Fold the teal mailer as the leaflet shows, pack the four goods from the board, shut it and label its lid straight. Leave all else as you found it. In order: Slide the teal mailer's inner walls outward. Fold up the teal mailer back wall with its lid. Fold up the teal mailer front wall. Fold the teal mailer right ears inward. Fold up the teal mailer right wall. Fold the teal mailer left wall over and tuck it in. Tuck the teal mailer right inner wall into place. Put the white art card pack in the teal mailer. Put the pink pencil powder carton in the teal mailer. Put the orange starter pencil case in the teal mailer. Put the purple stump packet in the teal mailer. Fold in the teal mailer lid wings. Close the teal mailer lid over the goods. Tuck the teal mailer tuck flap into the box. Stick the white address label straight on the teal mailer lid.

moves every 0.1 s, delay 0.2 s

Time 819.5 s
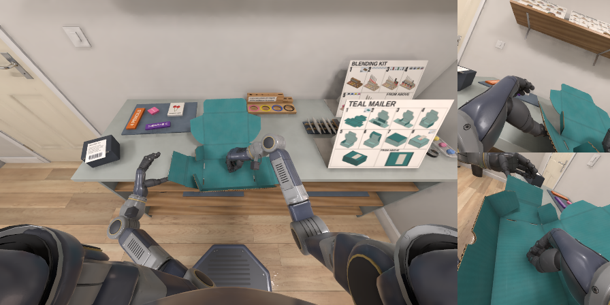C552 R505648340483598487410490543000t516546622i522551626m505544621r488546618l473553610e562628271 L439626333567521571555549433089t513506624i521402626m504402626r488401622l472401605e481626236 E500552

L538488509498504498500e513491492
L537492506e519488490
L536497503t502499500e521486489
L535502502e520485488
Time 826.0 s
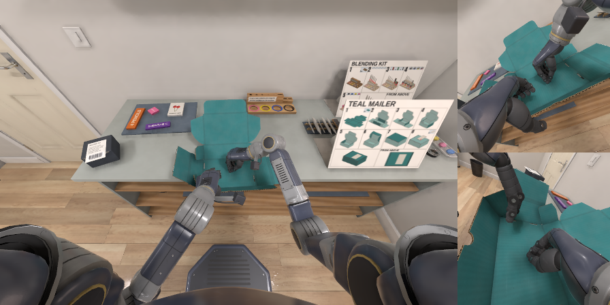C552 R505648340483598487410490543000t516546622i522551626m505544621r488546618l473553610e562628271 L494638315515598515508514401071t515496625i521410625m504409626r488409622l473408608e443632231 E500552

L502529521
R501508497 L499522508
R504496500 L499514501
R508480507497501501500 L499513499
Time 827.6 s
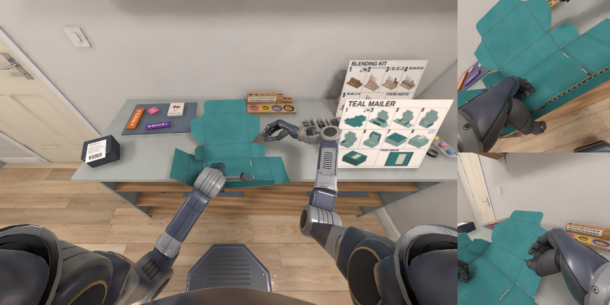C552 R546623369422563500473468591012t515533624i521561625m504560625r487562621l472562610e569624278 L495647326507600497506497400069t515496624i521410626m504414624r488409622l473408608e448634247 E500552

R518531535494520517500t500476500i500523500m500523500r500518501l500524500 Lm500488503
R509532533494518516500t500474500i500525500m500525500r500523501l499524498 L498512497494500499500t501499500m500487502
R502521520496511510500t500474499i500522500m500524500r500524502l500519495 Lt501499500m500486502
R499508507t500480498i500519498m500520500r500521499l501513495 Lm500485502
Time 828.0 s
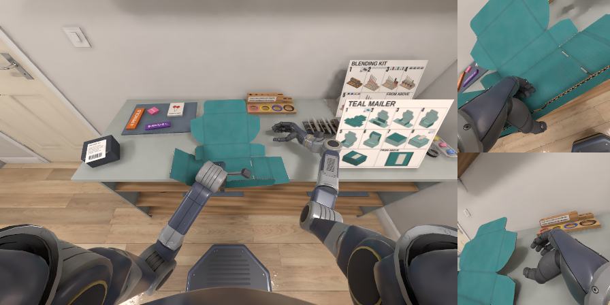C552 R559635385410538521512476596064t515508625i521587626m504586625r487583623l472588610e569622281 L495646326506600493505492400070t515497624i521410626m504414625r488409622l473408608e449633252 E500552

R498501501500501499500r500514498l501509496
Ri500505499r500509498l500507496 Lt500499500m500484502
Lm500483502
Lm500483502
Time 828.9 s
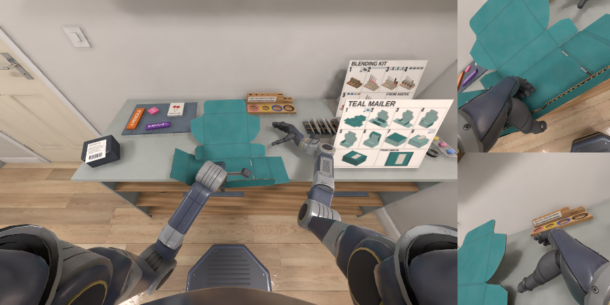C552 R559637387410537524516477596096t515488623i521606624m504606625r487607621l472604602e568622281 L495646326506600492505492400070t515496624i521410626m504413625r488409622l473408608e449633252 E500552

hold
R488509502 Lm501480501
R476517504 Lm501479501
R470517502 Lt500500501
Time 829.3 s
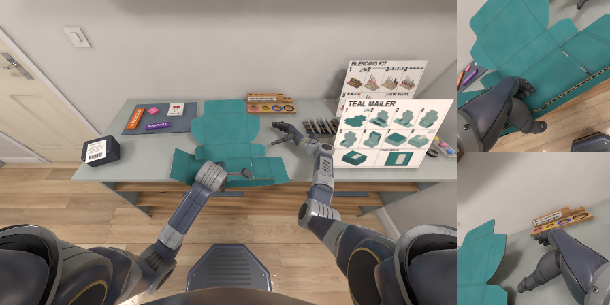C552 R559637387410537524517477596096t515488623i521606624m504606625r487607621l472604602e568622281 L495646326506600492505492400070t515496624i521410626m504412625r488409622l473408608e449633252 E500552

R470509497
R480494485 Lm500479501
R490480474 L498512499t500499500m500478501
R490478474 Lt500497500i500501500m500495501r500506500l500505501
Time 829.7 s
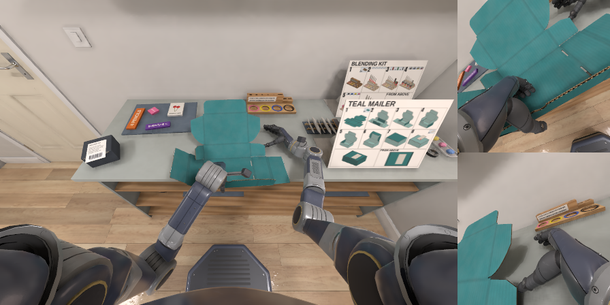C552 R546642387410537524516477596096t515488623i521606624m504606625r487607621l472604602e562626276 L495646326506600492505492400071t515497625i521410626m504412625r488409622l473408608e449633252 E500552

R484482479 Lt500490500i500505500m500502500
R478487485 Lt500484500i500508500m500505500l500504501
R475492489t502499500 Lt500490500i500505500m500503501
R474497494 Lt500494499i500507500m500506501r500505500l500505500
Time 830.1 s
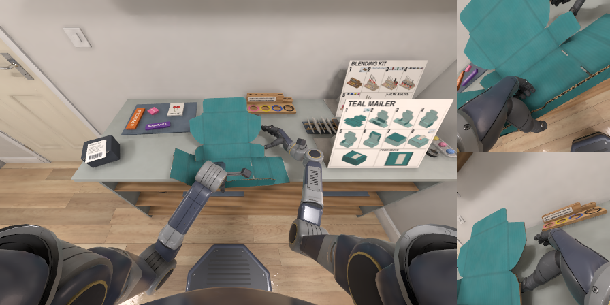C552 R542634377410537524517477596096t514489623i521606624m504606625r487607621l472604602e559630267 L495646326506600492505492400067t515494625i521411626m504413624r488414622l473412609e449633252 E500552

R474501499t502500500 Lt500498499m500506501r500508500l500507500
R477504503t502501500 Lt500499499i500505500m500505501l500506500
R483506503t502501500 Lt500501500i500503500m500504501
R504506492t501502501 Lm500503501
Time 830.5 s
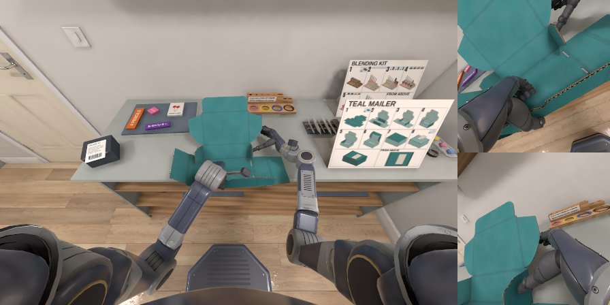C552 R532633374410537524517477596096t515486622i521606624m504606625r487607621l472604602e557631262 L495647326506600492505492400057t516487624i521414625m504417624r488419622l473418609e449633252 E500552

R525505479t500503501 Lt500501500i500502500
R540501480
R544497486t499510502i500496501m500496500r500495500l500497502 Lt499501500
R543495486502498499500t499510501i500488501m500488500r500487500l500492505 Li500502500
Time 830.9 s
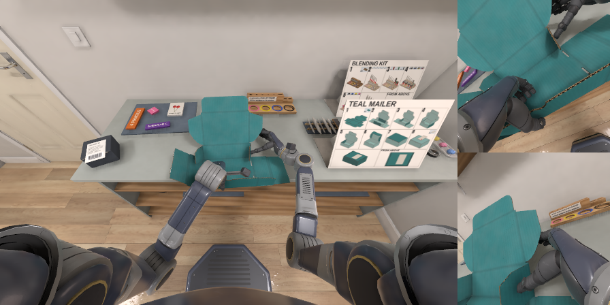C552 R534635370410537524516478596096t516488623i521606624m504606625r487607621l472604602e557632259 L495647326506599492505492400058t516489624i521415625m504417624r488423622l473421609e449633252 E500552

R539494480504495497500t499512501i500486501m500488500r500487500e512498503 Lt500501500
R529494469504494497500t499512500i500488500m500488500r500488500l501492504 Lt500501500
R519495459504494497500t499512500i500489500m500488500r500487500l501493503
R511497455505494497500t500512500i500489500m500488500r500487500l500492503
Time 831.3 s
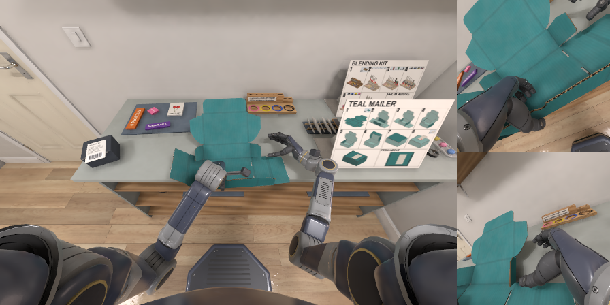C552 R552633363410538522513474596081t516499625i521594626m504596625r487595621l472597606e560632259 L495647326506599492505492400060t515491624i521414625m504417624r488423622l473421609e449633252 E500552

R508498454505493496500t500512500i500489500m500488500r500488500l500490501
R504501453504493496500t500510500i500488500m500488500r500488500l500488500
R499504453504494497500t500509500i500493500m500489500r500495500l500490499
R492507454503495498500t500502500i500494500m500495500r500495500l500490500
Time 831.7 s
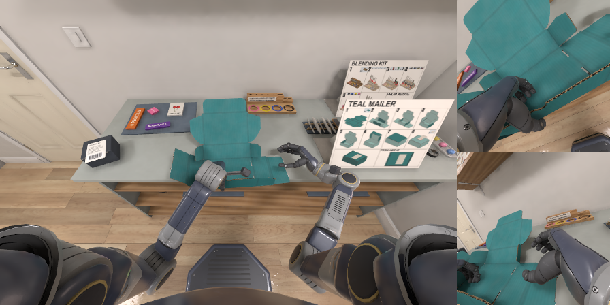C552 R559632344410541517503467594052t515514625i521580626m504581625r487580621l472587610e558633252 L495647326506600492505492400061t515492624i521414625m504417624r488423622l473421609e449633252 E500552

R486509458502496499500t500503500m500496500r500497500l500494500
R472511471t500502499
R463511488t501513498i500493499m500495499
R472505513t500503500i500497500m500499500
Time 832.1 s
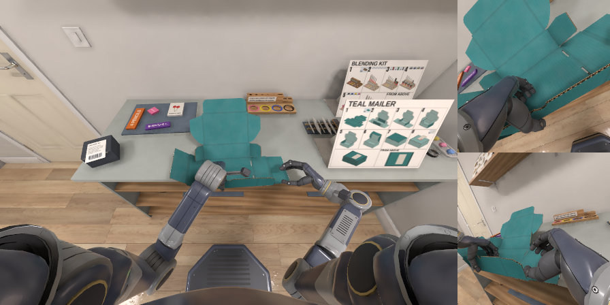C552 R556635324411544513496463593036t515521625i521571626m504571625r487572621l473573609e551634241 L495647327506600492505492400061t515492624i521414625m504417624r488423622l473421609e449633252 E500552

R486498532t500499501i500501500m500501500
R487496534
R482497527t500497500
R477497518
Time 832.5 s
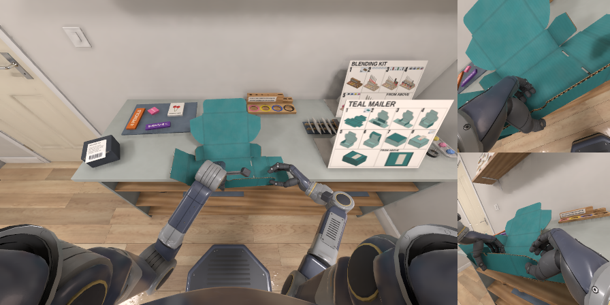C552 R545637328411543512495463593028t515526624i521568625m504569625r487571621l473573609e549633237 L495647327506600492505492400061t515492624i521414625m504416624r488423622l473421609e449633252 E500552

R474498510
R473499502t501501500
R474500497
R478500492t502501500
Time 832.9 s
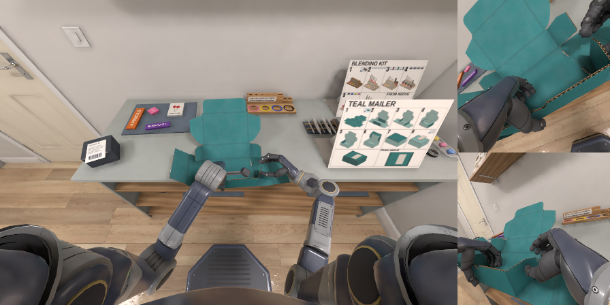C552 R535636337411544512494463593032t514523624i521570625m504570625r487571621l473573609e551633237 L495647327506600492505492400061t515492624i521414625m504417624r488423622l473421609e449633252 E500552

R483500490
R491500493
Rt502500500
R499500499
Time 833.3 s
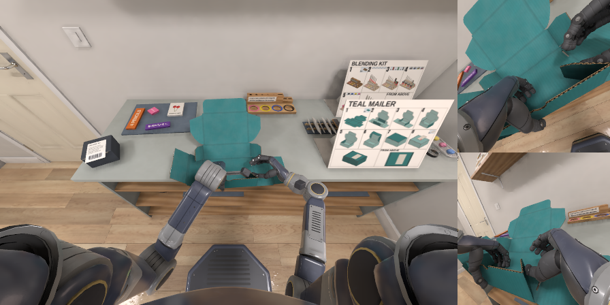C552 R527636334411544512495463593031t514524624i521570625m504570625r487571621l473573609e550633233 L495647327506600492505492400061t515492624i521414625m504417624r488423622l473421609e449633252 E500552

hold
Rt502499501
hold
R500500498t502498501
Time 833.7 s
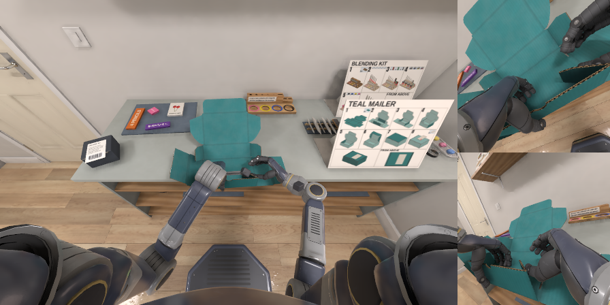C552 R526637334411543512495463593030t515525624i521570625m504570625r487571621l473573609e549633232 L495647327506600492505492400061t515492624i521414625m504417624r488423622l473421609e449633252 E500552

Rt501498500
hold
hold
R518491504502502500500
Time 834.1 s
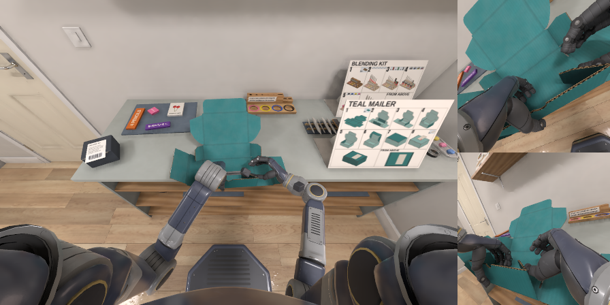C552 R526637333411543512495463593030t516525624i521570625m504570625r487571621l473573609e549633232 L495647327506600492505492400061t515492624i521414625m504417624r488423622l473421609e449633252 E500552

R538484507503505501500t500493500i500504500m500504500r500504500l500504500
R549485501505509502500t500493500i500505500m500505500r500505500l500505500
R551490492507513503500t499497500i500503500r500503500l500503500
R552495485508515503500t499491500i500510500m500510500r500509500l500509500
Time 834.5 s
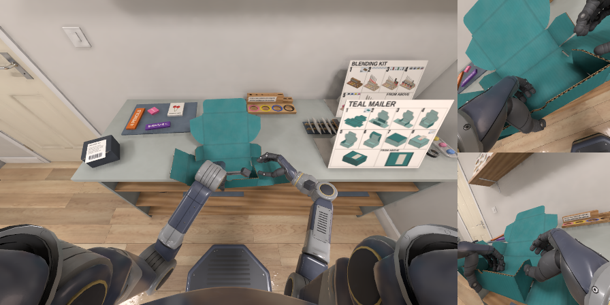C552 R537632335411542519500460592037t516521624i521572625m504572625r487573621l472575609e550633234 L495647327506600492505492400061t515492624i521414625m504417624r488423622l473421609e449633252 E500552

R551500482509515503500t499497500i500504500m500504500r500504500l500504500
R550507482509515503500t500490500i500510500m500510500r500510500l500510500
R548514483508515503500t500498500i500502500m500502500r500503500l500503500
R544521485508515503500t500490500i500510500m500510500r500510500l501505500
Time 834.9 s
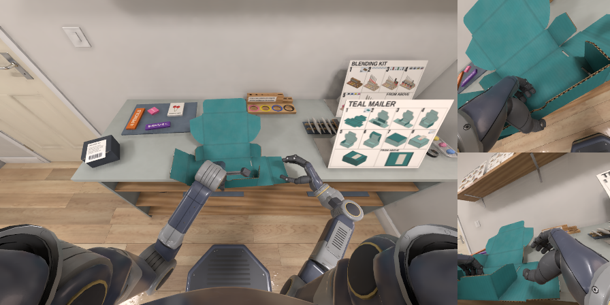C552 R560631330417534543522449583051t515514625i521580626m504580625r487580622l472582609e546633233 L495647327506600492505492400062t515492624i521414625m504417624r488423622l473421609e449633252 E500552

R538526489509515503500t500485500i500515500m500515500r500514500l501509497
R521531498509515503500r500513500
R501534509507514503500r500508500l499508497
R481525520504508501500
